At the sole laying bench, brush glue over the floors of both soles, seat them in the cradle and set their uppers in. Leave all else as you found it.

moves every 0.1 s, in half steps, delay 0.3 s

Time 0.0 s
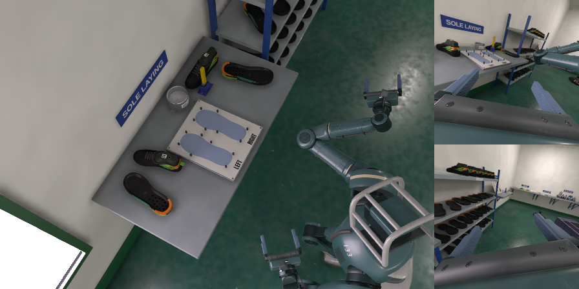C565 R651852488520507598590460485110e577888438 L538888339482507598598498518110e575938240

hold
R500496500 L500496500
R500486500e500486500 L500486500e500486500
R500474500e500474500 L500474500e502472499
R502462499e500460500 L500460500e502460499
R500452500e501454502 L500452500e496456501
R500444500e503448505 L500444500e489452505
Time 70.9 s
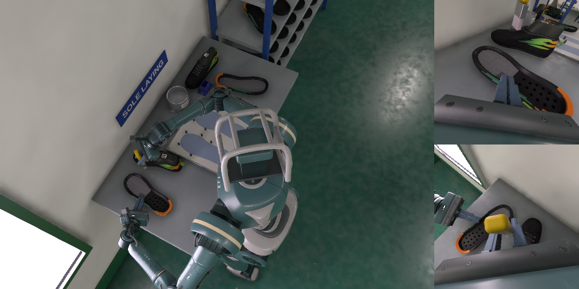C565 R396883424441578480463496593021e487859478 L395919384509544589599501489003e445892284

R519494610500518500500
R523496612500520500500
R527496612500520500500
R531496610500518500500
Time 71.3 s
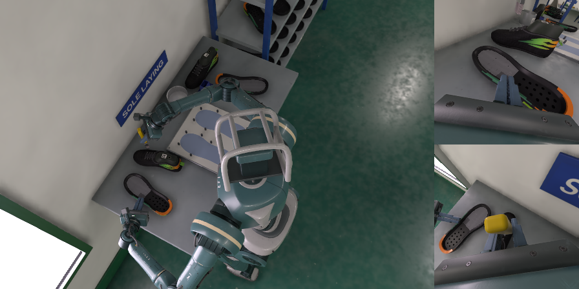C565 R399880447439578488475496597021e498857486 L395919384509544589599501489003e445892284

R537500608499518498500
R540500608501520497500
R543500606502518499500
R545498602500518500500
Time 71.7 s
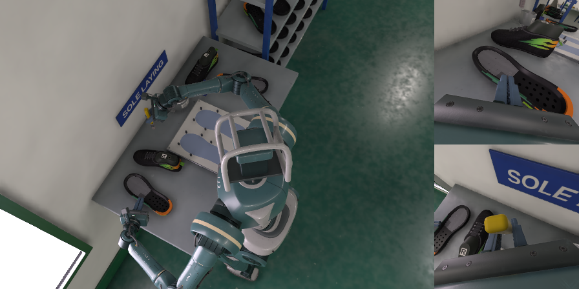C565 R406879470438578496489496599021e510856492 L395919384509544589599501489003e445892284

R551496603500518500500
R553498599500518500500
R550512592500516500500
R544532583502514499500
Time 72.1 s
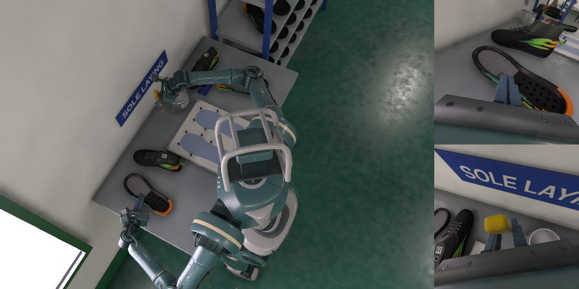C565 R416879492438578505502496600021e523853496 L395919384509544589599501489003e445892284

R530560559502510499500
R516580535
R507586517500502500500
R503576512
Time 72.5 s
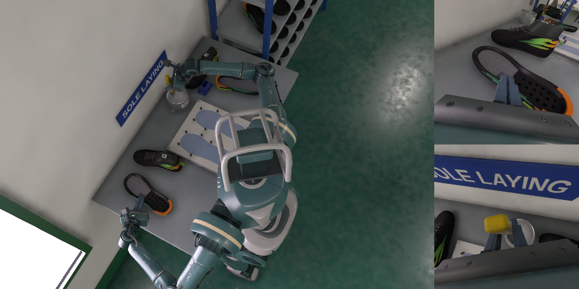C565 R425885509439578511512495599021e533853497 L395919384509544589599501489003e445892284

R500558507
R498538504
R498520501
hold
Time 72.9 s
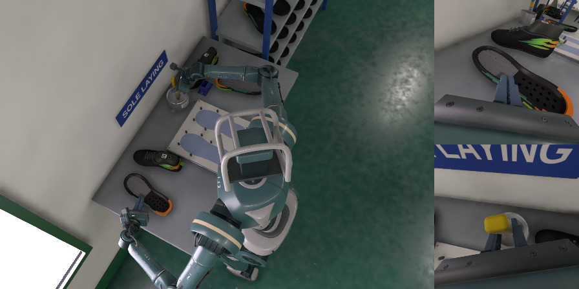C565 R426899512439578512513495599021e534858496 L395919384509544589599501489003e445892284

hold
hold
R498482501
R498464501
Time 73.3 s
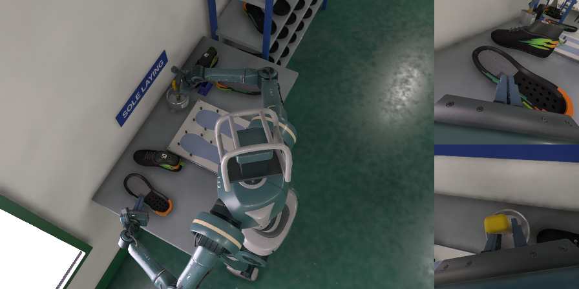C565 R426903512439578512513495599021e534858496 L395919384509544589599501489003e445892284

R498462501
R497472499
R497478499
R499478498
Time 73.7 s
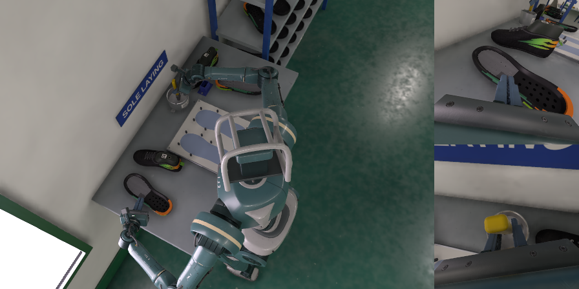C565 R426898512439578512513495599021e534857496 L395919384509544589599501489003e445892284

R497478499
R498478501
R498480501
R499476498
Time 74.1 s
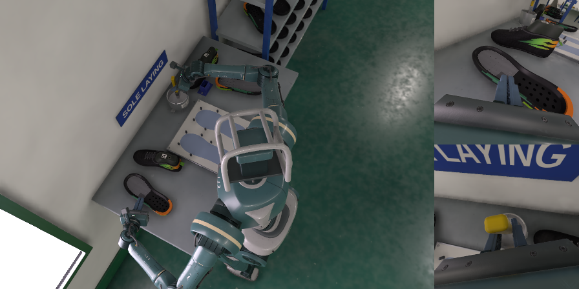C565 R426892512439578512513495599021e534855497 L395919384509544589599501489003e445892284

R498464497e501482504
R493452490
R482456466499496498500
R466466439499490498500
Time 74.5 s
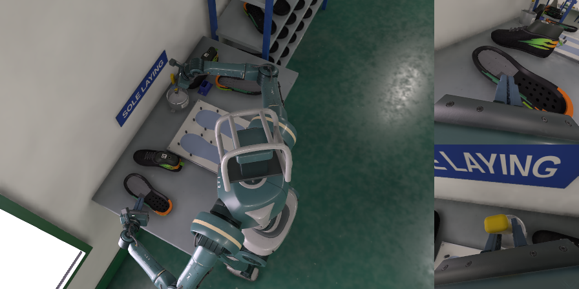C565 R426887512439578512513495599021e534853498 L395919385509544589599501489003e445892284

R452486419500486500500
R447498411500484500500
R447504403498484501500
R449504399498482501500
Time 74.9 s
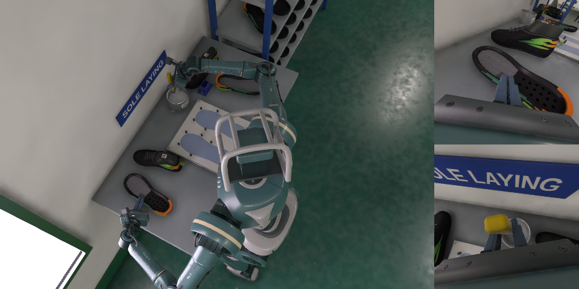C565 R422879503439579509508496600021e528852497 L395919385509544589599501489003e445892284

R453502399500482500500
R454500396500482500500
R458500395500482500500
R463502395498482501500
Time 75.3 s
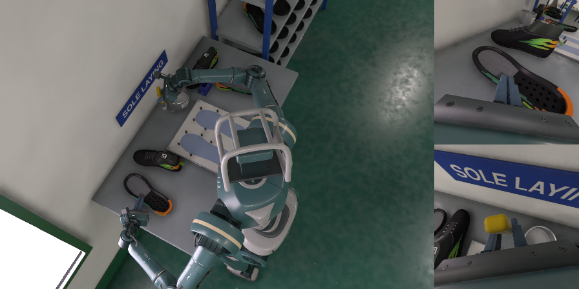C565 R411880483438578501496496600021e516855494 L395919385509544589599501489003e445892284

R466502393498482501500
R470502392500482500500
R473504393500482500500
R478506392500482500500
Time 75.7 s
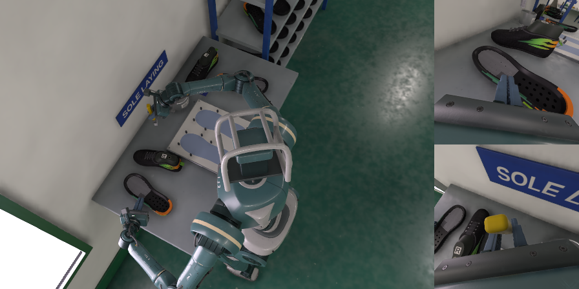C565 R403880458438578491482496598021e504857489 L395919385509544589599501489003e445892284

R481510390499482498500
R484510390499482498500e451502463
R488514392498484501500
R493516394498484501500
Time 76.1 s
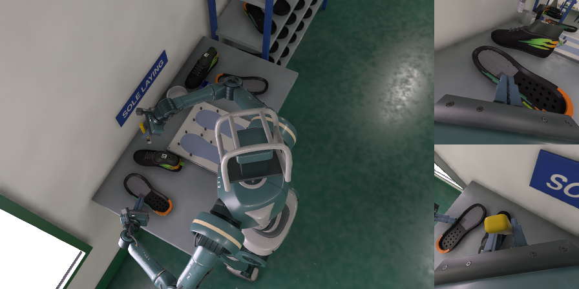C565 R399881438440578485471496596021e493859482 L395919385509544589599501489003e445892284

R496522391500482500500
R498526390500482500500
R502530392500484500500
R504534398500484500500
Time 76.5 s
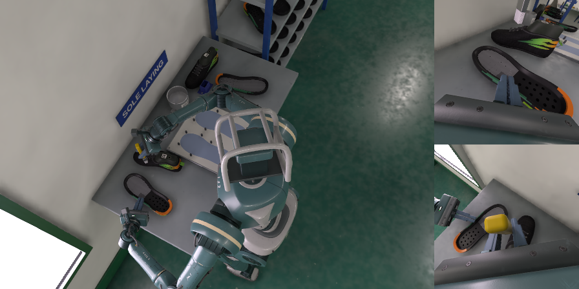C565 R397884412442578476458497590021e483861473 L395919385509544589599501489003e445891284

R503546418499488498500
R500558440497490499500
R497558463
R495552482500498500500
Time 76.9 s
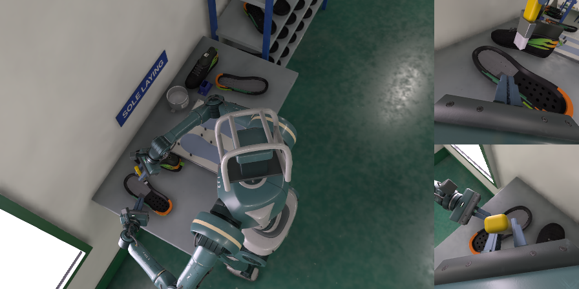C565 R397890394445578470449496586021e477865463 L395919385509544589599501489003e445891284

R493536493
R495522496
R497512499
hold
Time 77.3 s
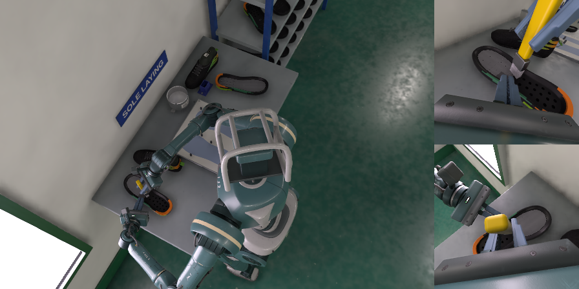C565 R397901387446578468446497584021e477869459 L395919385509544589599501489003e445891284

hold
R498508501
R498506501
R508506487
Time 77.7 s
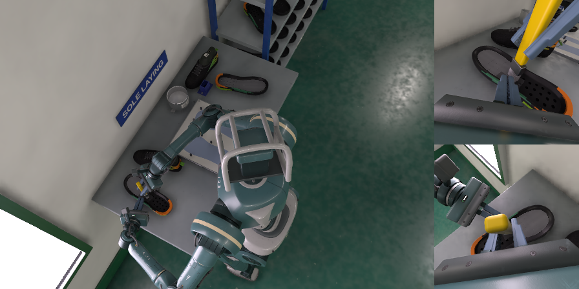C565 R397902386446578468446497584021e477870458 L396919384509544589599501489003e445891284

R525506462
R547506444
R562506446
R570506453
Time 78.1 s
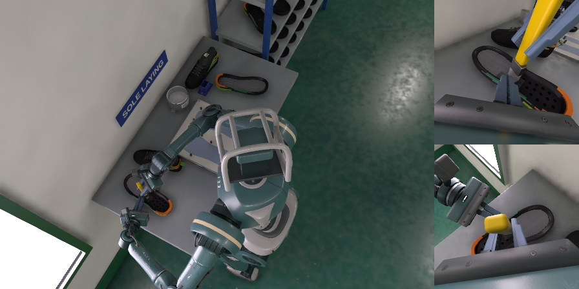C565 R398902385446578468446497584021e477870457 L395919385509544589599501489003e445891284

R570506457
R568506478
R563506518
R532508544
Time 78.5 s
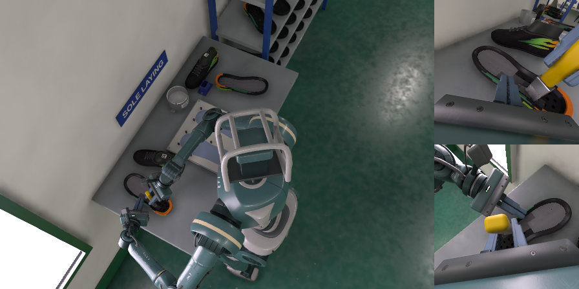C565 R410902374445578468446497584021e478874455 L395919385509544589599501489003e445891284

R482508548
R444508545
R428506547
R429508548
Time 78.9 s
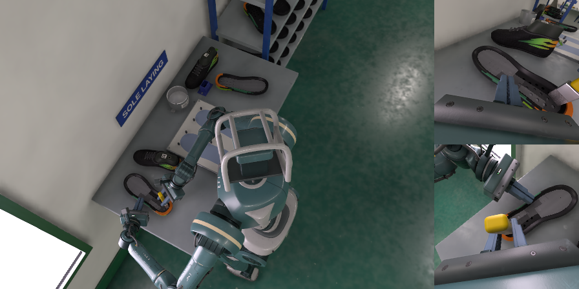C565 R418902378446578467446498584021e483875461 L396919384509544589599501489003e445891284

R430508550
R446506539
R472506516
R504506492
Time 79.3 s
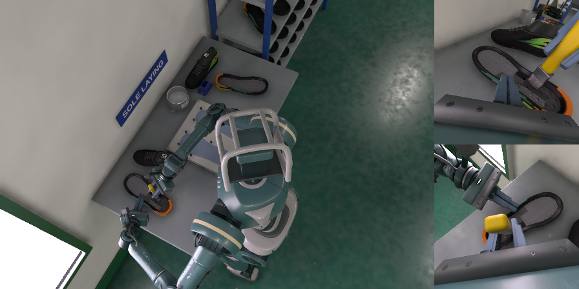C565 R406902386446578468446498584021e481871462 L396919384509544589599501489003e445891284

R537506473
R561506461
R572506461
R572506461
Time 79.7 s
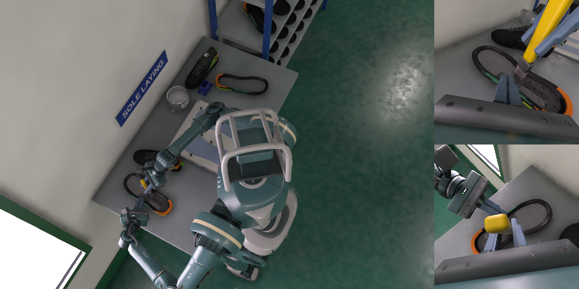C565 R402902387446578468446497584021e480871462 L395919385509544589599501489003e445891284

R570506457
R540506451
R490506449
R450508466
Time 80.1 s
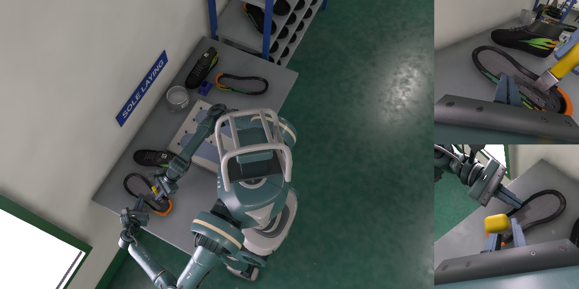C565 R416902379445578468446496584021e483876461 L395919384509544589599501489003e445891284

R432508503
R428506537
R432506553
R438506559
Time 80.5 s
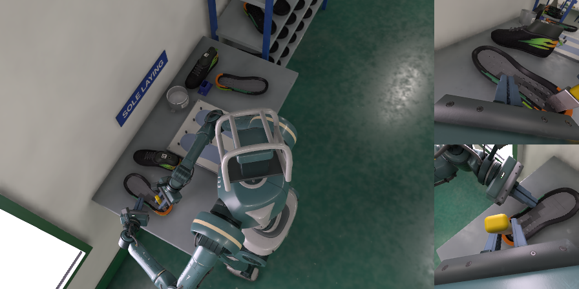C565 R412902372447578468446498584021e478875454 L395919384509544589599501489003e445891284

R440506565
R450506555
R468506534
R496506505
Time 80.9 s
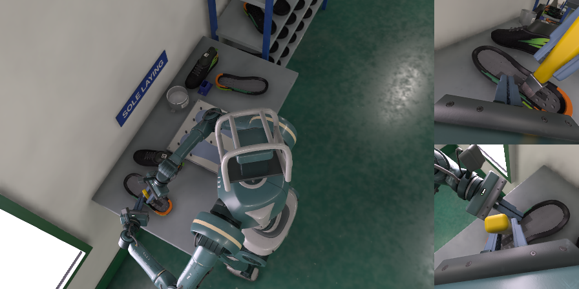C565 R401902381447578467446498584021e477871457 L395919384509544589599501489003e445891284

R529506478
R556506457
R565506449
R562506446
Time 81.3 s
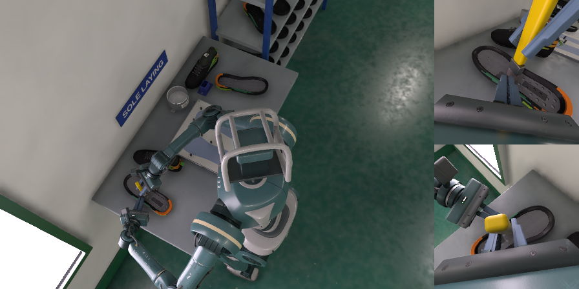C565 R397902386446578468446497584021e477871458 L395919385509544589599501489003e445891284

R559506441
R550506459
R537506494
R511506527
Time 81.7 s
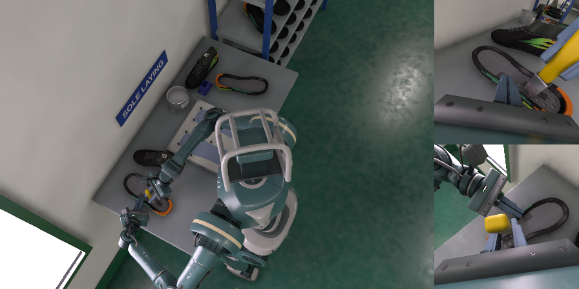C565 R409902375445578469446496584021e478874455 L395919385509544589599501489003e445891284

R474508544
R443508548
R429506545
R425506543
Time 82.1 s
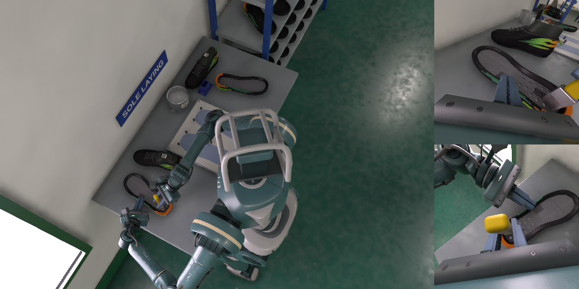C565 R415902375446578468446498584021e480875457 L396919384509544589599501489003e445891284

R427506545
R445506537
R471506522
hold
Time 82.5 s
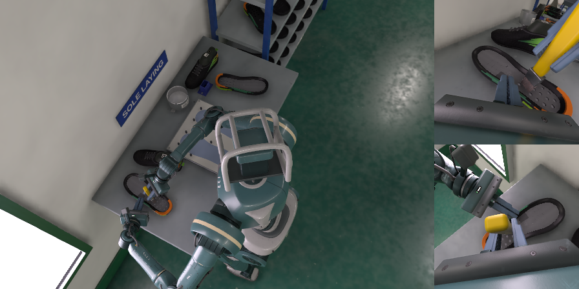C565 R401902383446578468446498584021e477871458 L395919384509544589599501489003e445891284

hold
R493506504
R481506508
R467508512
